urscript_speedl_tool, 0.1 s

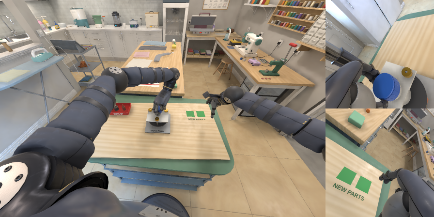R 293 481 465, 0 100 0, 12 0 99, 96, tips 15 -12 123, 24 105 124, 6 106 125, -10 40 66, -22 39 60. L -20 488 468, 0 100 -1, 60 0 80, 37, tips 12 -23 123, 20 -81 125, 5 -71 124, -10 -43 56, -22 -42 51. Base. Head 22 46. Camera 645, 0 71 70, 100 0 0

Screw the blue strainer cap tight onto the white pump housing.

speedl(in_tool([0.000, 0.000, 0.000, 0.00, 0.00, 0.00]), a=5) # right
rq_move(0) # right
set_thumb([0.000, 0.000, 0.000]) # right
set_index([0.000, 0.000, 0.000]) # right
set_middle([0.000, 0.000, 0.000]) # right
set_ring([0.000, 0.000, 0.000]) # right
set_little([0.000, 0.000, 0.000]) # right
speedl(in_tool([0.000, 0.000, 0.000, 0.00, 0.00, 0.00]), a=5) # left
rq_move(166) # left
set_thumb([0.001, 0.033, 0.010]) # left
set_index([0.000, -0.022, 0.009]) # left
set_middle([0.009, -0.011, 0.009]) # left
set_ring([0.000, 0.000, 0.000]) # left
set_little([0.000, 0.000, 0.000]) # left
set_base([0.000, 0.000, 0.00])
set_head([0.00, 0.00])
